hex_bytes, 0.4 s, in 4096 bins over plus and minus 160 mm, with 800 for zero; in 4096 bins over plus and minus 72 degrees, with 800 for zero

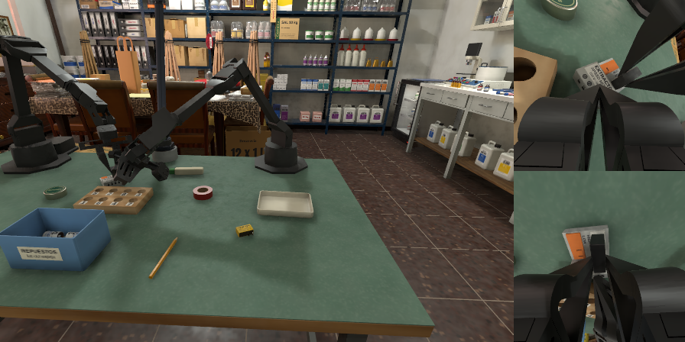R -468 344 793, 15 97 -20, 80 0 60, 13. L -442 354 759, -70 66 28, 0 -39 92, 0. Camera 389, 1 40 92, 100 -1 0

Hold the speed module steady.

8067FE8177FA8017FEF4F800800800800800800FFF
